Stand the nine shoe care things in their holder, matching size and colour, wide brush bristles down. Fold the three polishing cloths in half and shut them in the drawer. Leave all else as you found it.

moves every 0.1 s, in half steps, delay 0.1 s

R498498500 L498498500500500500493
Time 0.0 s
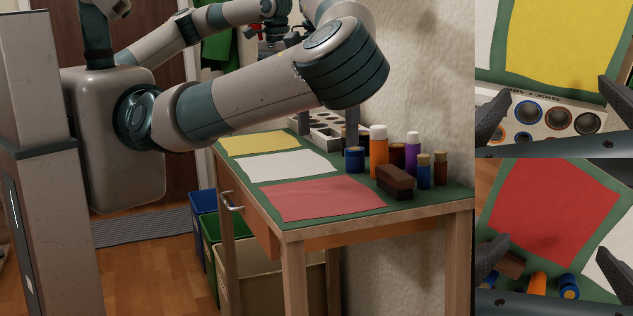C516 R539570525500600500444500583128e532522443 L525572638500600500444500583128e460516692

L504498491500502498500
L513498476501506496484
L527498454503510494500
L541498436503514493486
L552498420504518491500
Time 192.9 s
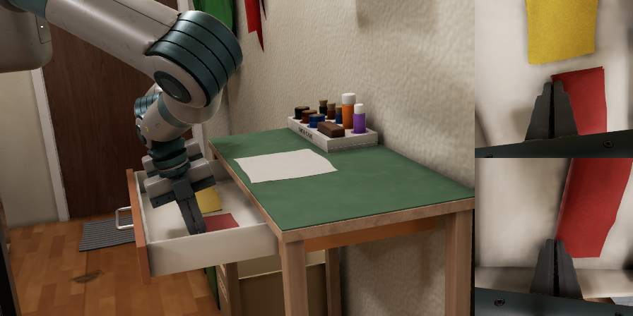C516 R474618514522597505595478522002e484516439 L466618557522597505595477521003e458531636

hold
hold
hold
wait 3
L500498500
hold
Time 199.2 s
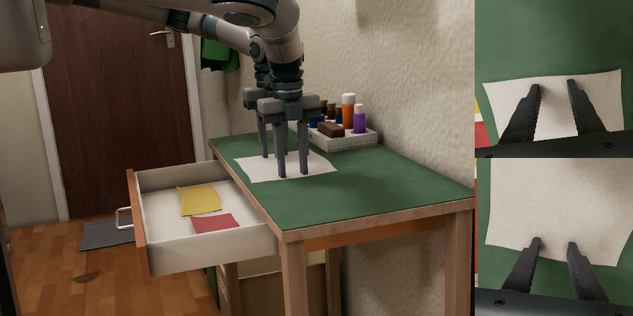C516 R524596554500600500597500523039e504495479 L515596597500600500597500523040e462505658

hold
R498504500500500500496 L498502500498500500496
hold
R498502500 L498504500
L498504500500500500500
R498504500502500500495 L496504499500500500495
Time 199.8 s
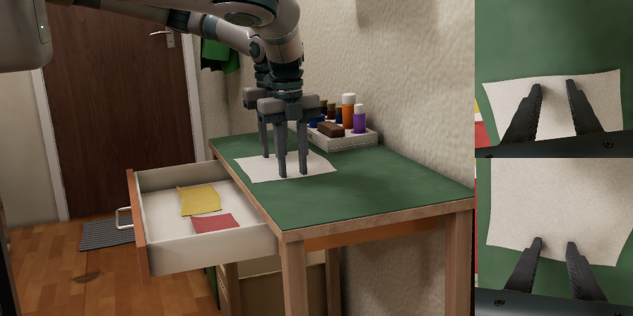C516 R524596554500600499597500523036e504494479 L516596597500600500597500523036e462505658

L496502499
hold
R498504500500500500500 L498504500
R498504500500500500495 L498504500500500500496
hold
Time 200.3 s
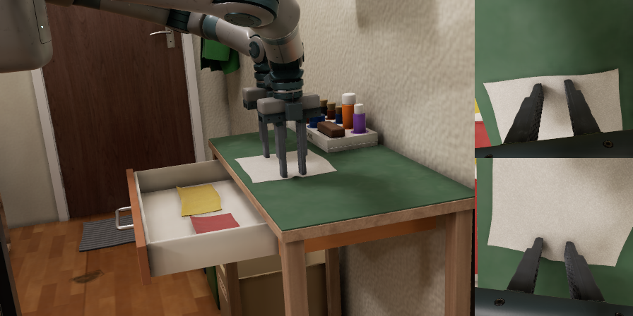C516 R524596554500600500597500523028e504495479 L516596597500600500597500523029e462505658

hold
hold
R498502500500500500495 L498504500500500500494
hold
R498504500
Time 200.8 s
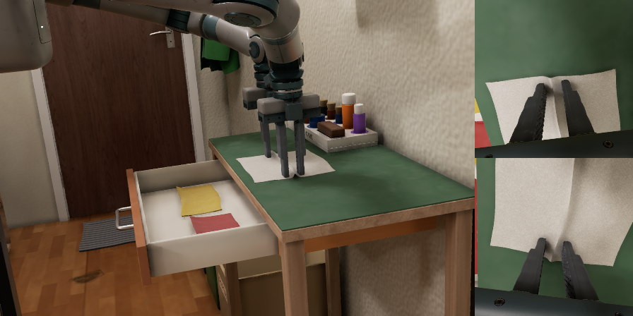C516 R524596554500600500597500523024e504495479 L515596597500600500597500523024e462505658

hold
R498504500500500500495 L498502500500500500496
hold
L498504500
hold
R498502498502500500495 L498504500500500500494
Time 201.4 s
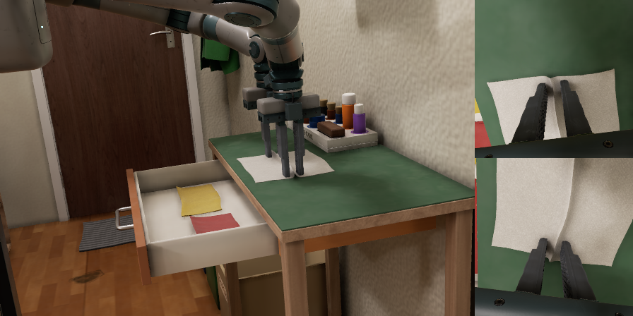C516 R524596554500600499597500523020e504495479 L515596597500600500597500523021e462505658

hold
R498504498
hold
R498504498500500500495 L498502500500500500496
hold
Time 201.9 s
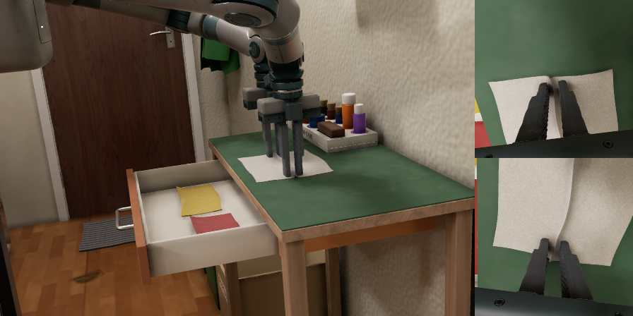C516 R523596554500600500597500523012e504495479 L516596597500600500597500523013e462505658

L498504500
hold
R498502498500500500496 L498504500498500500496
hold
R500504498
hold
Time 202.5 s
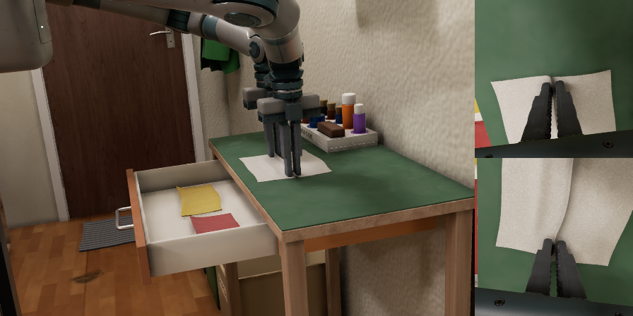C516 R523596554500600500597500523008e504495479 L516596597500600500597500523008e462505658

R498504498500500500497 L496504501500500500497
hold
R498502500500500500504 L498504500500500500504
R498504498
R498504498500500500495 L498502500500500500495
hold
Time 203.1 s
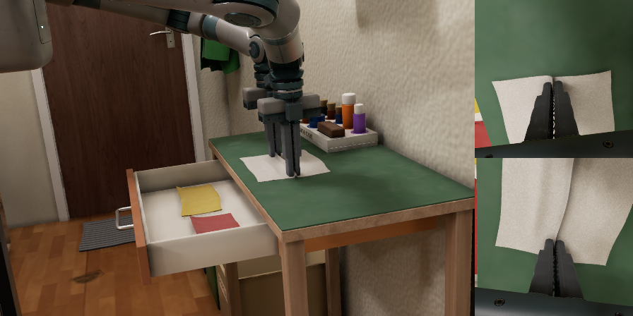C516 R524596554500600500597500523003e504495479 L516596597500600500597500522003e462505658

L498504500
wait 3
R498496500 L498494502
R498484500 L498484502
R498470500 L498468500
R498454498 L498454500
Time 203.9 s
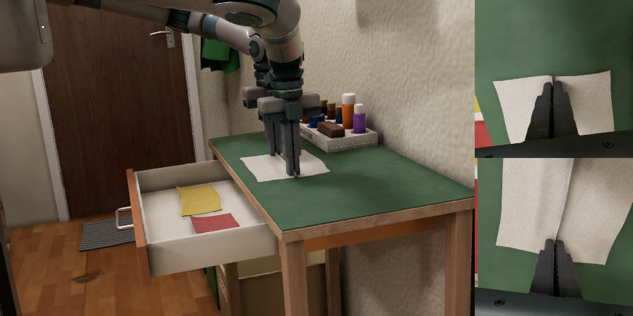C516 R524594554500600500597500523002e504494479 L516595597500600500597500522002e461504659

R496446499 L496448499
R498444500 L496446499
R498444500 L498444500
R498446498 L498444500
R500444500 L498444500
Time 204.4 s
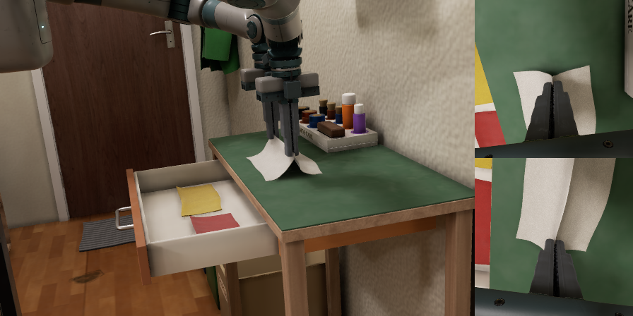C516 R523583554500600500597500523002e505488476 L515583597500600500597500522002e462499661

R498444500 L498444500
R498448500 L498448500e508468500
R498454500 L498454500
R498466500 L498464500
R498476500 L498476500
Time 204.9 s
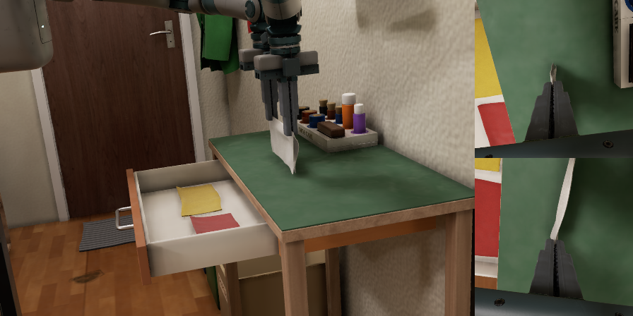C516 R524571554500600500597500523002e505481474 L515572597500600500597500522002e463492663

R498486500 L498486500
hold
hold
hold
hold
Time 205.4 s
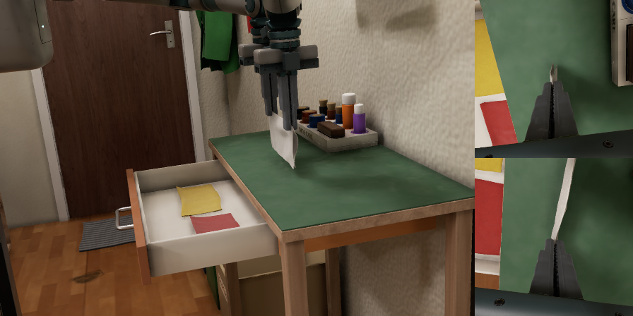C516 R524569554500600500597500523002e505479474 L515570597500600500597500522002e463490663

hold
hold
hold
hold
hold
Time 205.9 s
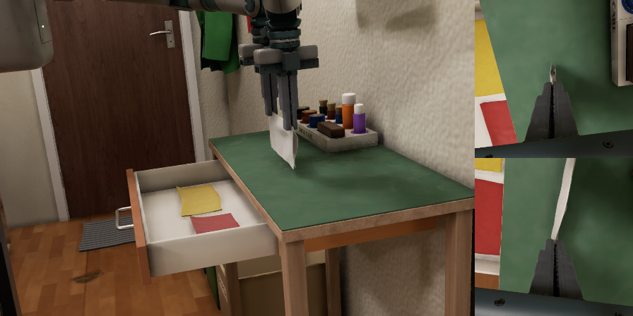C516 R524569554500600500597500523002e505479474 L515570597500600500597500522002e463490663

hold
hold
hold
hold
hold
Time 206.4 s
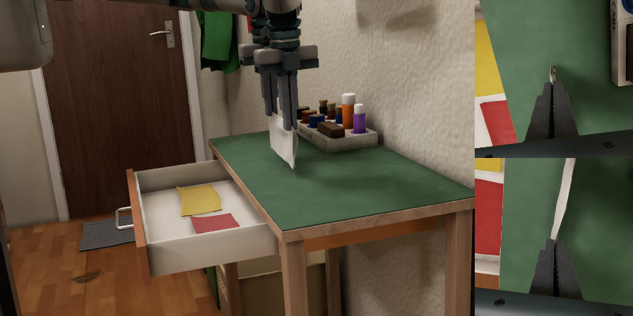C516 R524569554500600500597500523002e505479474 L515570597500600500597500522002e463490663

hold
R496498499 L496498499
R489498493 L489498493
R479498485 L479500485
R465500474 L465500474
R455500465 L454500467
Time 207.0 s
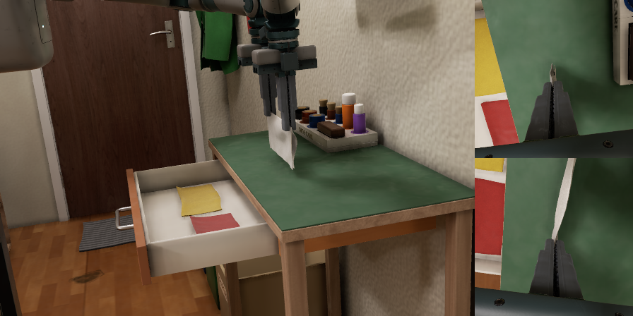C516 R522569553500600500597500523002e505479473 L514570596500600500597500522002e463490663

R446502459e494498464 L447500461
R444502457e493496466 L444500459
R442502458 L442502456
R442500458498502502500 L442502456
R442500456 L442502458
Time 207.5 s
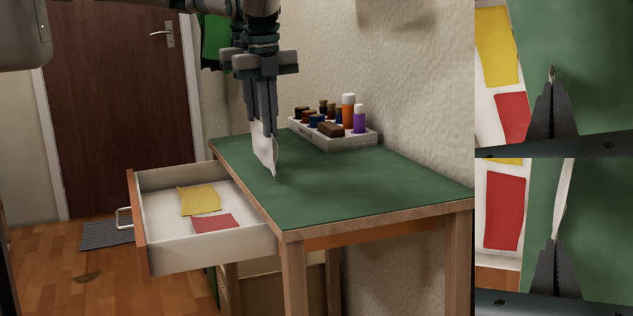C516 R511570545501600500597499523002e503478464 L503570587501600500597499522002e463492662

R442500456 L442502458500500502500
R442502456 L442502458
R442506458 L442504458
R443512461500500502500 L443510461
R443518462 L445518461500500502500e510518476
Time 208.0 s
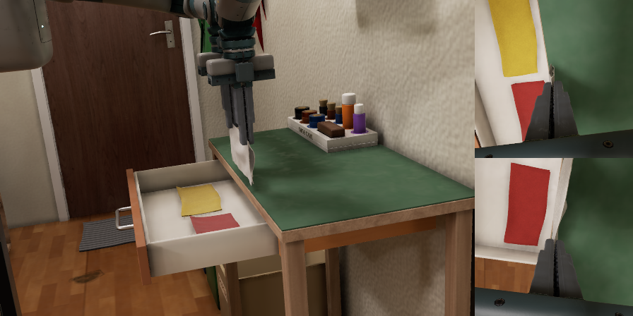C516 R498571535500600500598500522002e501479455 L490571578500600500597500523002e464495658

R447526463499500504500 L447526463499500504500
R447532463499500504500e489520477 L447532463499500506500
R448536466499500506500 L448538466
R448538468 L448538466499500504500
R448538468499500504500 L448538468499500504500
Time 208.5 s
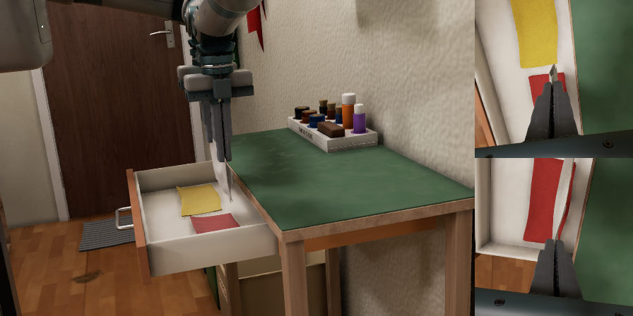C516 R486577527498600499598502522002e498483448 L478578569497600500597503523002e466501653

R448536466499500504500 L448536468499500504500
R448536466499500506500 L448538468499500504500
R448536468 L448536468499500504500
R445536471499500504500 L445536471499500504500
R442532475497500503500e490528490 L442532475497500503500
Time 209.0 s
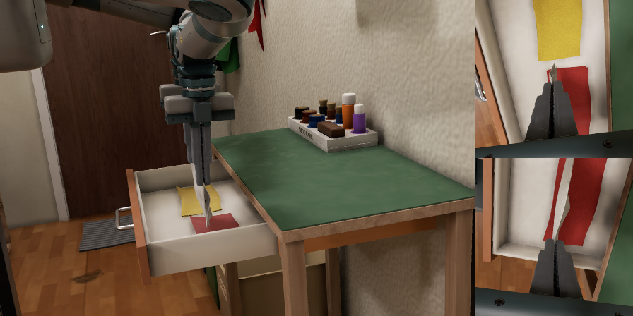C516 R475586519494600499597506522002e494491442 L467587562494600499597506523002e466510646

R439528478497500503500e493526496 L439530480497500503500
R437526482499500504500e492526500 L436526484499500506500
R434524485499500504500e490532498 L434524485
R434524485499500506500 L434522485499500504500
R438518486 L438518486499500504500
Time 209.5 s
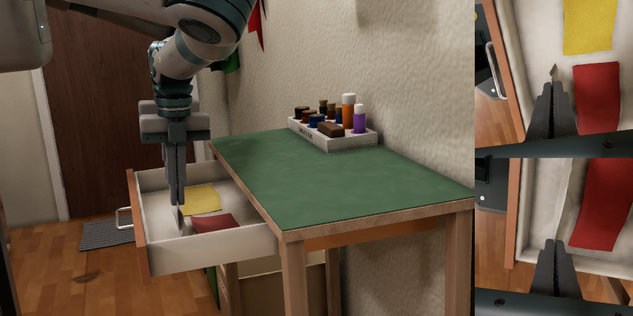C516 R461593515492600498597509522002e492498441 L453593557491600498597509522002e463518642

R443514487 L445514488
R457508492 L457508490
R468504495 L469504493
L482502498
hold
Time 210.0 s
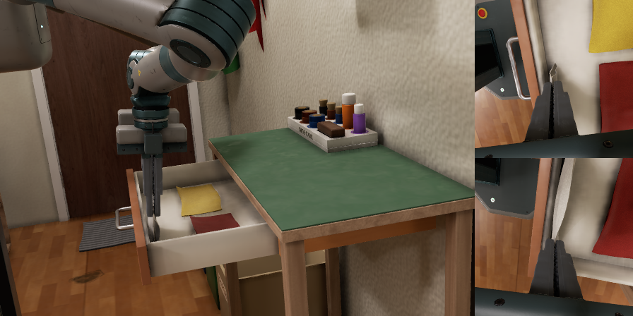C516 R450596512490599497597511522002e489505440 L442597554489599498597511522002e461524639

hold
hold
hold
hold
R498500502
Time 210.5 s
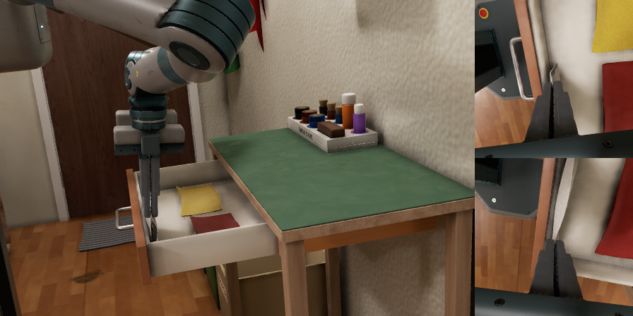C516 R449597512490599497597511522002e489505440 L441597554489599498597511522002e461525639

hold
hold
R498498502
hold
hold
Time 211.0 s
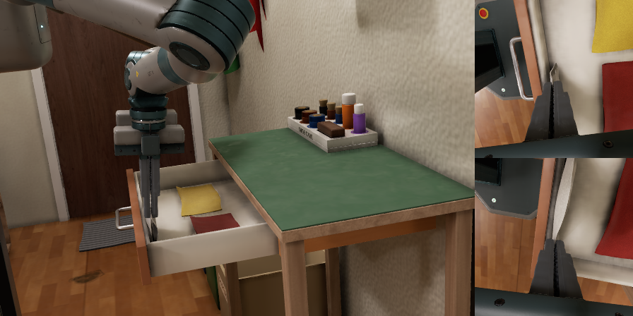C516 R449597512490599497597511522002e489505440 L441597554489599498597511522002e461525639

R503504503 L502506502
R507512504500500502500 L507514504498500502500
R515522505499500504500 L515522505
R523528507499500504500 L523528507497500503500
R528532511499500506500e506498510 L529532509499500504500
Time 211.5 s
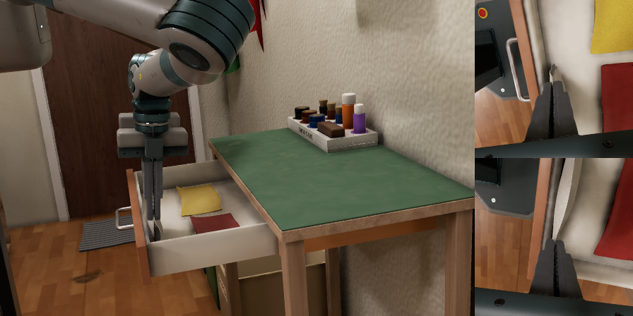C516 R451599512489599497597512522002e489505441 L443599555488599497597512522002e460525640

R533534509499500506500e508496512 L533534509499500506500
R533534509499500506500 L533532509499500506500
R535532510499500506500 L535532510497500505500
R535532510499500506500 L535532510497500505500
R535532510 L535532510499500506500
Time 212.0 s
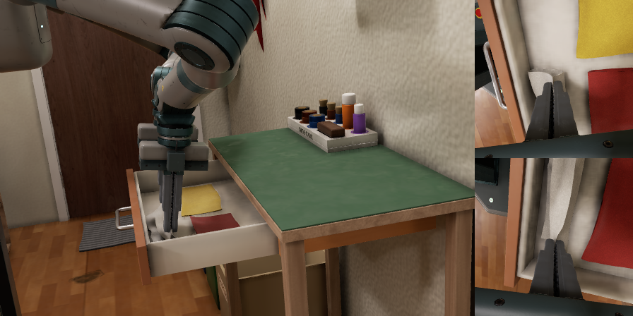C516 R459607514484599496596517522002e490506443 L450607556484599496596517522002e459526642

R535532510499500504500 L535532510499500504500
R535530510499500504500 L535530508499500504500
R533526509499500504500 L533528509499500504500
R529524509 L529524509
R521518507500500502500 L521518507498500502500e503498497
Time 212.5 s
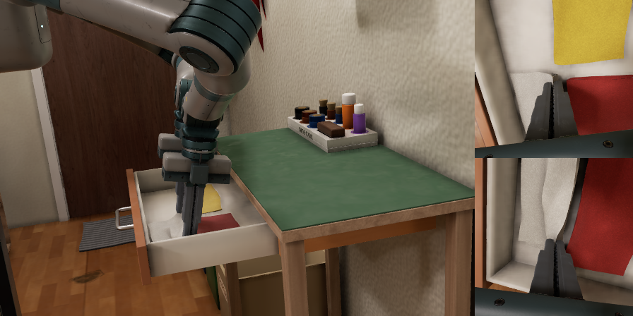C516 R467614516480598495595521522002e491507447 L459614558479598496595521522002e458527642

R514512503 L516512504
hold
R502502500
hold
hold
R498498502
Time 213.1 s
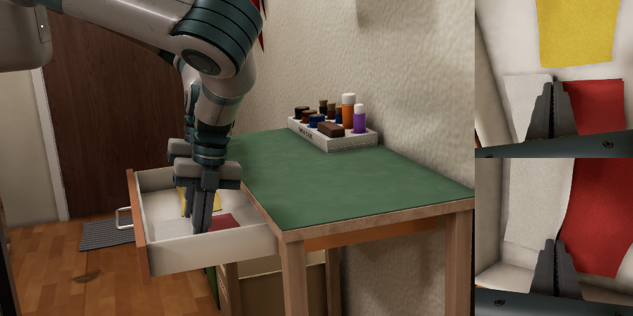C516 R470617517479598495595522522002e492508448 L462617559479598495595522522002e459527642

hold
R500494502 L500494502
R500492502500500500526 L500490502500500500526
R500492500
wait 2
R498498502
hold
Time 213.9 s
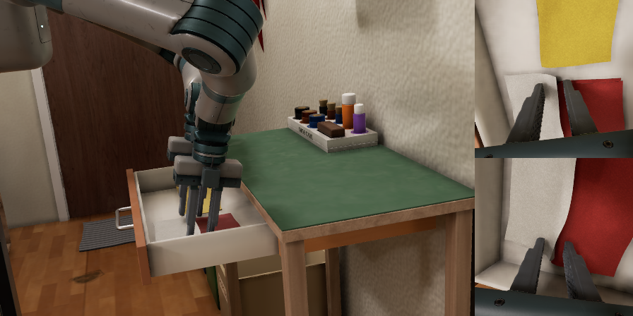C516 R471616517479598495595522522028e492507448 L462616559479598495595522522028e459526642

hold
R502488502 L502488502
R503476503e509482506 L505476503
R507460504 L509460504502500500500
R509450504 L509450504
R505442507501502496500 L505442507501500496500
R500438510502500490500 L498440510502500490500
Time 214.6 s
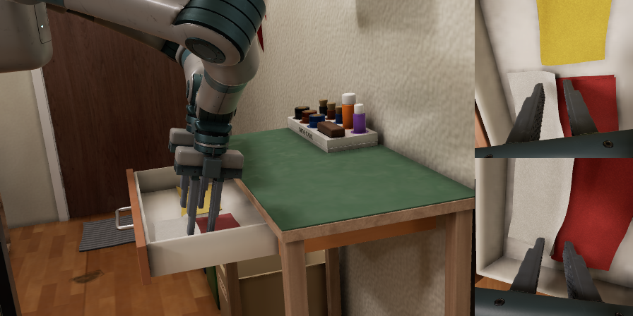C516 R472610517479598495595522522028e493503447 L464610560479598495595522522028e461523643

R493442511503500488500 L493442511503500486500
R493446511501500488500 L492448510503500488500
R492460508500500490500 L492460508502500490500
R495472505 L495472505
R497484503501500496500 L495484503
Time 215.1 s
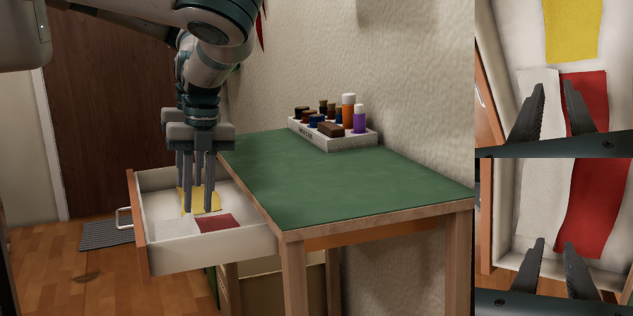C516 R472598519487599497597514522028e494498446 L463598562487599497597514522028e462517647

hold
hold
L498498500
hold
R496500499500500500495 L498500500500500498494
R493506496500500498500 L494506499501500496500
